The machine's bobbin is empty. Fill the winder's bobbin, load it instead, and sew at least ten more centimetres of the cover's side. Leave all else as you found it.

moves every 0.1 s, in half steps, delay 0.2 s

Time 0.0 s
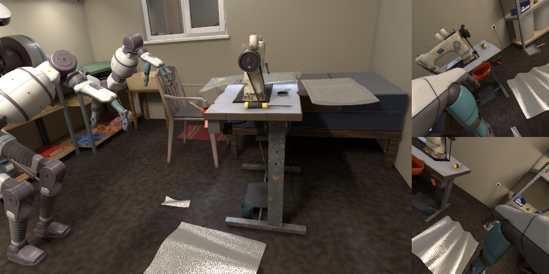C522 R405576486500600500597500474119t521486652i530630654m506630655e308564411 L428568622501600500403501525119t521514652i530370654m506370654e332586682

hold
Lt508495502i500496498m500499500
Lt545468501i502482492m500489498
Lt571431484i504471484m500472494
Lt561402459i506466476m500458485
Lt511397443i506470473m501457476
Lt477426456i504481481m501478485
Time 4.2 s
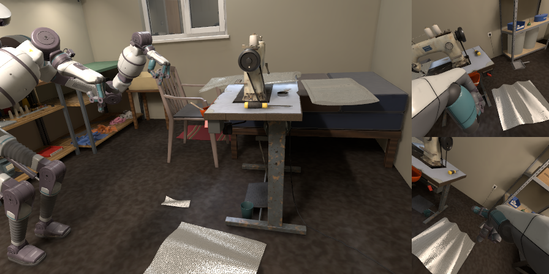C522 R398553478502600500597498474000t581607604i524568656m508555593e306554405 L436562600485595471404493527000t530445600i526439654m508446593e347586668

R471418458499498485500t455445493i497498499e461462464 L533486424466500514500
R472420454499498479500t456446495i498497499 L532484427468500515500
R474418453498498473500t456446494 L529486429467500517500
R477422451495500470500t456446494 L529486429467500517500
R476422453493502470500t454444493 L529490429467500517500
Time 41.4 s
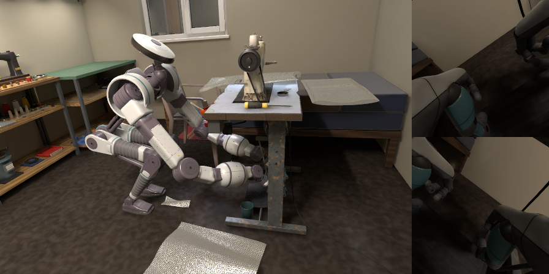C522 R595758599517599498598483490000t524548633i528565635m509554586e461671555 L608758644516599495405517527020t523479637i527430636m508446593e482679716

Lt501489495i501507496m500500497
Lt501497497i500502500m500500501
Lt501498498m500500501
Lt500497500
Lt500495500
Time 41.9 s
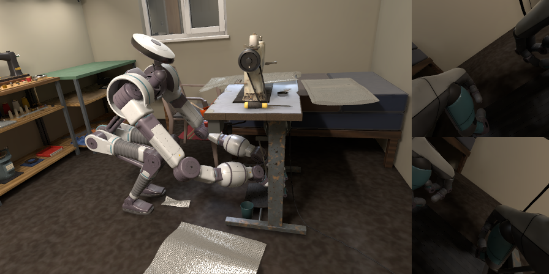C522 R596758599517599498598483490000t524548633i528565635m509554586e462671556 L608759644516599495405517527011t524472633i528436634m509446592e482679716

Lt500495500
R500506500 L502506500t500495500
R500516500 L502514500500498498500t500495500
R498522500 L500520500t500495500
R498522500500502498500e502502509 L499524498t500494500
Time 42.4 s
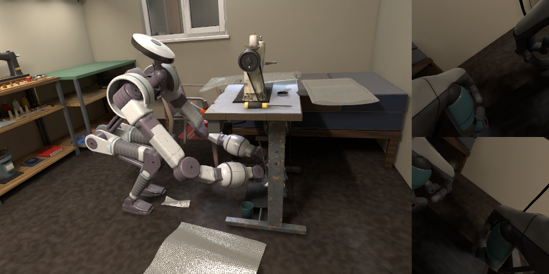C522 R596759599517599498598483490000t524548633i528565635m509554586e462671557 L609759644516599495405517527004t525465633i528435635m509446593e482679715

R500516500 L502514499t500493500
L500508500t500493500
L500504502t500495500
Lt500495500
Lt500496500
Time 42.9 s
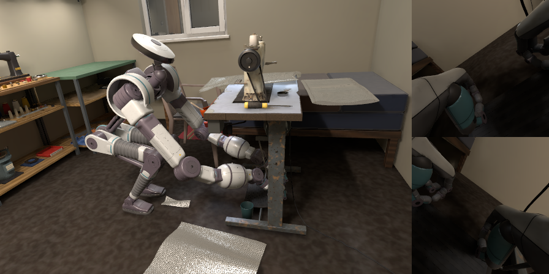C522 R596763599518598499598482489000t524548633i528565635m509554586e462672558 L609762644517598496405518527000t525455633i528435635m509446593e482680713

R500504500 L500504500t500496500
R502510499 L502510500t499500500i500501500
R504516499 L504518499t501495497i502507496m500500498
R507526498t501504498i501496498 L506528499t502489494i503513492m500501496
R507538496498498501500t502510495i502491494m500500499 L506538499t502486493i503515491
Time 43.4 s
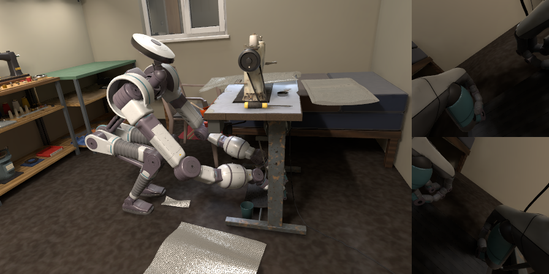C522 R596763599518598499598482489000t524548633i528565635m509554586e463672559 L609763644517598496405518527000t524451632i528434636m509446593e483680712

R508548494t502513493i503487491m500501497 L504548499t502488494i503513492m500500496
R508556494t502512494i503488492m500500496 L504556499i503512492m500500496
R506562493t502511494i503489493m500500496 L504560499t502489494m500500496
R504566491i503490494m500500497 L504564501i503511493m500500496
R502568490t502508496i502493495m500500497 L501564502500500500500t503490494i503510493m500500496
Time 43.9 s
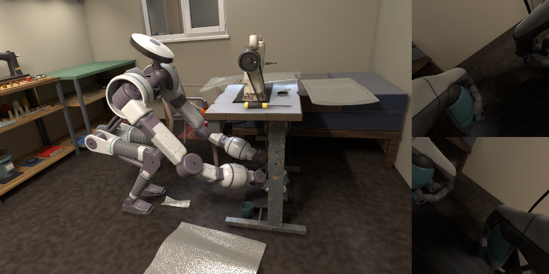C522 R599767599517599498598483490000t523550630i528564633m509555582e467670565 L611766643517598495405518527000t523450631i528436634m509446586e486679708

R500568490t502504498i502497498m500501497 L501564502t503492496i503507495m500500496
R498568489t502500501i501501501m500501497 Lt502496498i502503498m500500496
Rt502496503i499504503 Lt501500501i500498501m500500496
Rt502497503m500500502 Lt501504503i497495503m500499497
Rt502502501i500499499m500499505 Li498496502m500498500
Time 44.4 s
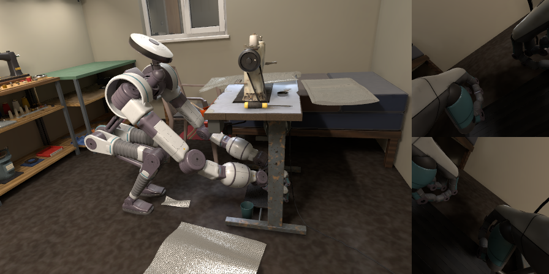C522 R600768599514599496599485493000t522547629i529565634m509556577e470668568 L613767642515599496405515527000t522451629i531437633m509446579e488677706

R491566487t503509498i501491495m500499505 L494562507t502499501i500501499m500499504
Rt504514496i502487492m500500502 Lt503492498i501509495m500500505
Rt504512497i502491495m500501498 Lt504487495i502513492m500500502
Rt503508499i501496498m500500497 Lt504489496i501510494m500500498
Rt503503500i501500500m500500497 Lt503493499i501504498m500500497
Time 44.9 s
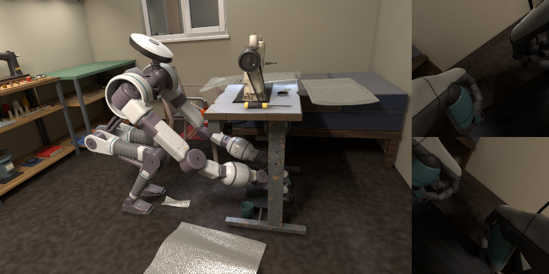C522 R600768599514599496599486493000t522548629i529562632m509555582e471668568 L613768642514599496405515527000t522451629i530437633m509445582e489677706

Rt502499502i500504502m500501497 Lt503498501i501500501m500500497
Rt502498503i500505502m500501499 Lt502502502i500496502m500499497
Ri500503502m500499503 Lt502503502i500496502m500499499
Rt503504501i501497499m500499506 Lm500500503
Rt503510498i501490495 Lt503497501i501503499m500501506
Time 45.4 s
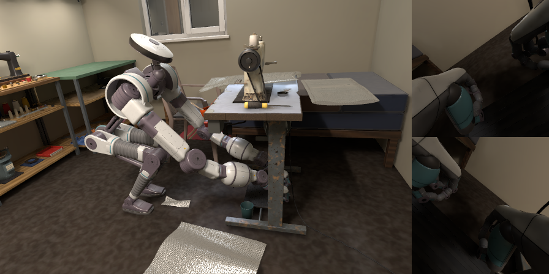C522 R600768599514599496599486493000t522547629i529567635m509556579e471668568 L613768642514599496405515527000t522452629i529434634m509444577e489677706

Rt504514496i502487492m500500501 Lt504491498i502510494
Rt504512496i501490494m500500497 Lt505487496i502513492m500500501
Rt503508498i501495497 Lt504489497i499509495m500500497
Rt503503500i501499500m500500497 Lt503493498i499504498
Rt502499502i500503502m500501497 Lt503497500i501500500m500500497
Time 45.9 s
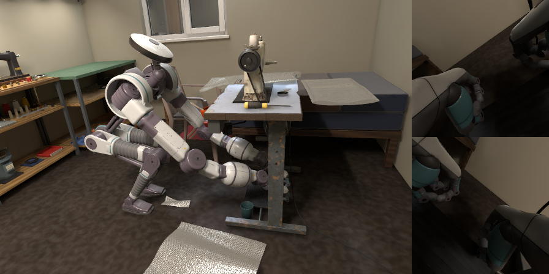C522 R600768599514599496599486493000t522549630i528562633m509555581e471668568 L612768642514599496405515527000t521451629i529438632m509445582e488677706

Rt502498502i500504502m500501499 Lt502501502i500496502m500499497
Rm500500502 Lt502502502i499496502m500499499
Rm500499505 Lm500500502
Rt503504500i501495497m500499505 Lt503499501i501501499m500501505
Rt504510498i502489494m500500502 Lt504493499i502508496
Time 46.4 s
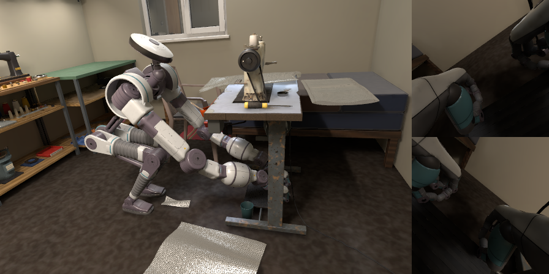C522 R600768599514599496599486493000t521548629i529566635m509556580e471668568 L613768642514599496405515527000t521452630i529435634m509444578e489677706

Rt504513496i502487492m500500499 Lt504487495i502513492m500500501
Rt504508499i499492496m500500496 Lt504487496m500500498
Rt504503500i498498499 Lt504491498i501506497m500500496
Rt504499502i499502502m500500497 Lt503496500i501502500
Rt504497502i498504502m500501498 Lt503500502i500497502m500499497
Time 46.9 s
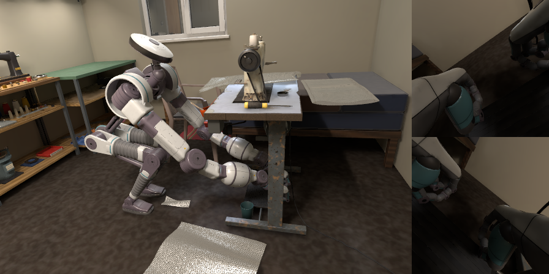C522 R600768599514599496599486493000t520550630i531562632m509555580e471668569 L612768642514599496405515527000t521451630i529438632m509445581e488678706

Rt503497502m500500501 Lt502502502i497495502
Rm500500504 Lm500500502
Rm500499505 Lm500501505
Rt504503501i501494497m500500504 Lt503495499i501505497m500501506
Rt505508498i502489494m500500501 Lt504489497i502511494m500500503
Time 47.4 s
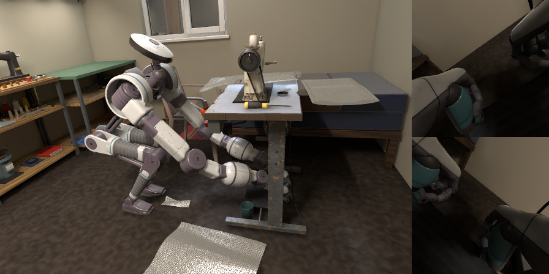C522 R600768599514599496599486493000t521550629i529566635m509555582e471668569 L613768642514599496405515527000t521452630i529434635m509445580e489677706

Rt505509497i502489493m500501497 Lt504486495i502513492m500500499
Rt504505499i497495497m500500496 Lt504489496i500509495m500500496
Rt504501502i497500501m500500496 Lt504493498i499503498
Rt504497503i500503503m500500497 Lt503498500i501499500m500500497
Rm500501499 Lt503502502i501495502m500499497
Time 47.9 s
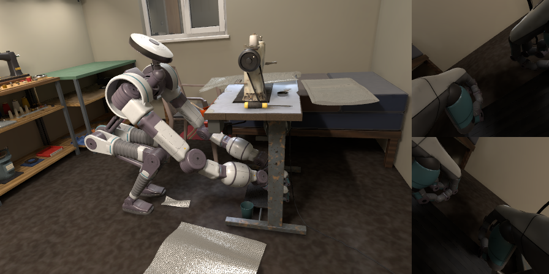C522 R600769600514599497599486492000t519550629i529562632m509555580e471668569 L612768642514599496405515527000t521451630i529439633m509445580e488678706

Ri500502501m500500503 Li499496502m500499500
Rt504497503m500499505 Lm500500503
Lt503495499i501506497m500501505
Rt504500502i501497499m500500503 Lt504489496i501512493
Rt504506499i501491495 Lt504487495i502512492m500500499
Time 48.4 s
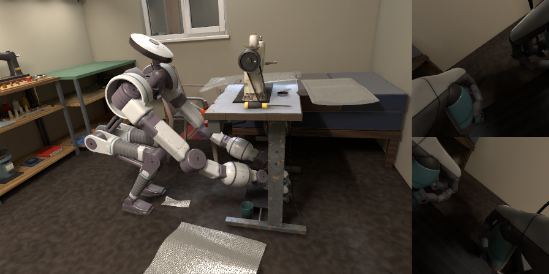C522 R600768599514599496599486493000t520550629i529566635m509555582e471668569 L613768642514599496405515527000t521452630i529434635m509445580e489677706

Rt505511496i502487492m500500499 Lt504489497i499508495m500500496
Rt505507498i501492495m500500496 Lt503493499i500503499
Rt504503500i501497498 Lt503498501i500499501m500499497
Rt503498502i500501501m500500496 Lt502502503i497495503m500499497
Rt503497503i498503502m500501497 Lt502502502m500500501
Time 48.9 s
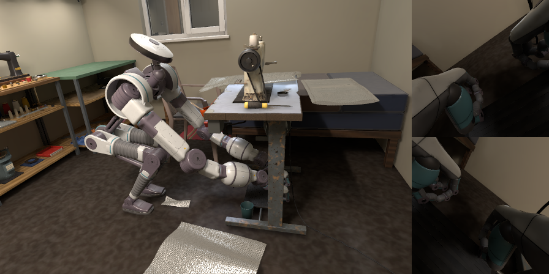C522 R600768599514599496599486493000t521550629i531563633m509555581e471668569 L612768642514599496405515527000t521451630i531439633m509445579e488678706

Rm500500501 Lm500501504
Rm500500504 Lt503497500i501503498m500501506
Rm500499505 Lt504491498i502509495
Rt504503500i501494497m500500504 Lt504486495i502513492m500500501
Rt505509497i502489493m500500501 Lt504489497i501509495m500500497
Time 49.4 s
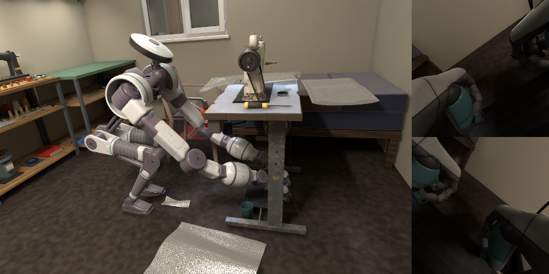C522 R600768599514599496599486493000t521550629i529566635m509555582e471668569 L613768642514599496405515527000t521452630i529436634m509445582e488677706

Rt505510497i502489493m500501497 Lt503493499i500504498
Rt504506499i498495497m500500496 Lt503498500i501499500m500500497
Rt504501501i497500501m500500496 Lt502502502i500496502m500499497
Rt504497503i500503503m500500497 Lt502502502m500499500
Rt504496502i499504502m500501499 Li500498501m500500503
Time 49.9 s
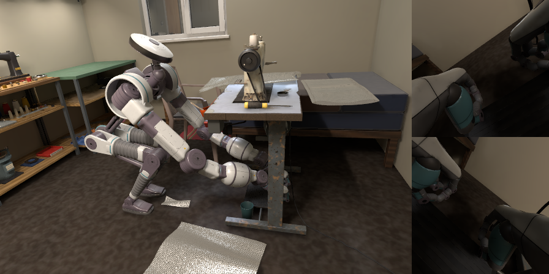C522 R600768600514599497599486492000t519551629i529562632m509555580e471668569 L613768642514599496405515527000t521452630i529436634m509445579e488678706

Ri500502501m500500502 Lt503496500i501504498m500501505
Rt504497503m500499504 Lt504490497i502510494
Rt504501502i501495498m500499505 Lt504486495i502513492m500499500
Rt505507499i502490494m500500503 Lt504490497i500507496m500500496
Rt505509497i502489493m500501498 Lt504495499i499501499m500500496
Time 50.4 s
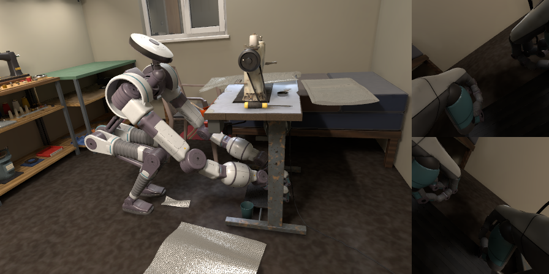C522 R600768599514599496599486493000t521550628i529565634m509555583e471668569 L612768642514599496405515527000t521451630i531439632m509445583e488678706

Rt504505499i499494496m500500496 Lt503499501i498497501m500500497
Rt504501501i499499500m500500496 Lt502502503i496495503m500499498
Rt504497503i501503503m500500497 Lt502501502i498497502m500500501
Ri499504503m500501499 Lm500500504
Rm500500502 Lt502498501i500501499m500501506
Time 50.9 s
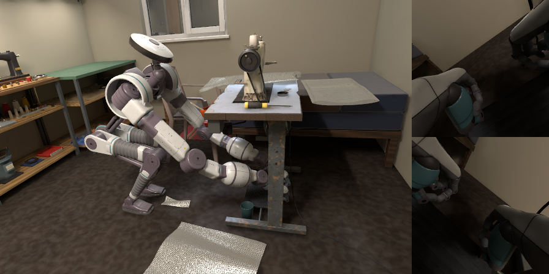C522 R600768599514599497599486492000t520550629i530563633m509555579e471668569 L613768642514599496405515527000t521452630i529435635m509444578e488678706

Ri500501500m500499504 Lt503492498i501508495
Rt503502501i501495497m500499505 Lt504487495i502513492m500500501
Rt504508498i502489493m500500502 Lt504489496i502510494m500500496
Rt505510496i502487492m500501499 Lt503493499i501504498
Rt504506499i498493497m500500496 Lt503498501i501500501m500500496
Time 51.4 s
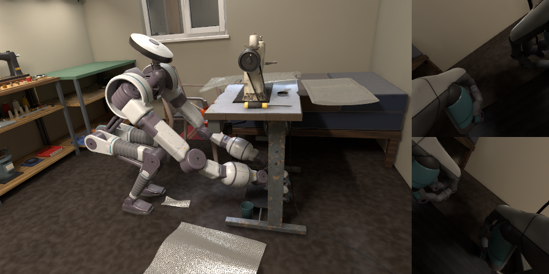C522 R600768599514599496599486493000t521551629i530565634m509554583e471668568 L612768642514599496405515527000t521451630i529438633m509445583e488678706

Rt504502501i498499500m500500496 Lt502501502i500496502m500499497
Rt505498502i500503502m500500497 Li500496501m500499500
Rt504496503i499505503m500501498 Lt502501502m500500503
Ri499503502m500500502 Lt503497501i501503499m500501505
Rm500500504 Lt504491498i502509496
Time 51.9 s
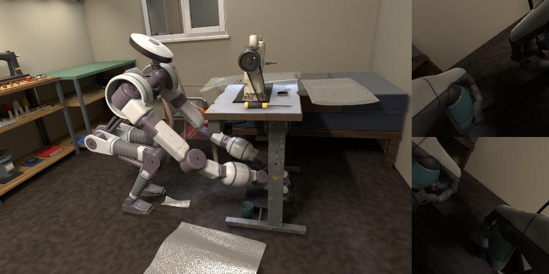C522 R600768599514599497599486492000t520550629i530564634m509555579e471668569 L613768642514599496405515527000t521452630i529434635m509445579e488677706

Rt504500502i501497499m500499505 Lt504486495i502513492m500500501
Rt504506499i501492495 Lt504489496i500509494m500499497
Rt505511496i502487492m499500500 Lt503493498i500504498m500500496
Rt504507499i501492495m500500496 Lt503498500i501500500m500500497
Rt504502501i502497499 Lt502502502i500496502m500499497
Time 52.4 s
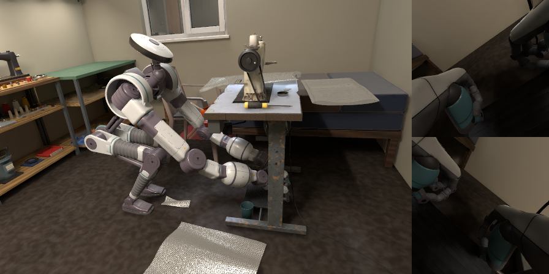C522 R600768599514599497599486493000t520551629i530564634m509554583e471668569 L612768642514599496405515527000t521451630i529438633m509445581e488678706

Rt503498502i500502501m500500497 Lm500499500
Rt503496503i498504502m500501498 Lm500500503
Rm500501501 Lt503497500i501503498m500501506
Rt503498503i499500500m500500504 Lt504491498i502509495m500501504
Rt504503500i501494497m500499505 Lt504486495i502512492m500500501
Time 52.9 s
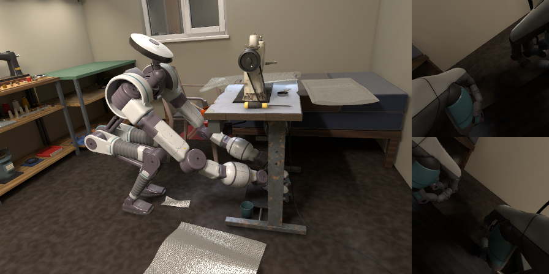C522 R600768599514599497599486492000t520550629i530566634m509555579e471668569 L613768642514599496405515527000t521452630i529435635m509445580e488677706

Rt504509497i501488493m500500502 Lt504489497i501508496m500500496
Rt505510497i502488493m500501498 Lt503494499i500503499
Rt504506499i501493496m500500496 Lt503499501i499498501m500500497
Rt504502500i502498499m500500497 Lt502502502i496494503m500499497
Rt503498502i501502501m500500497 Lm500499500
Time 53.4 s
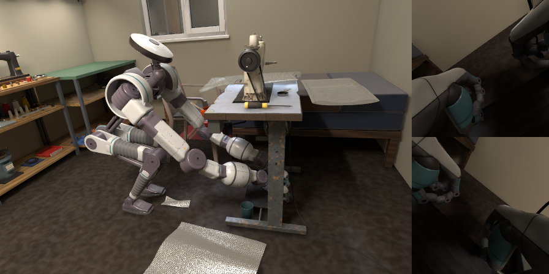C522 R600768599514599497599486492000t520550629i528563633m509556581e471668569 L612768642514599496405515527000t521451630i532439633m509445580e488678706

Rt503497503i499503502m500501498 Li499499501m500500504
Rm500500502 Lt503494499i500506497m500501505
Rm500499505 Lt504488496i502512493
Rt503500501i501497498m500499506 Lt504487495i502512492m500500499
Rt504506499i502491495m500500503 Lt503491498i502506496m500500496
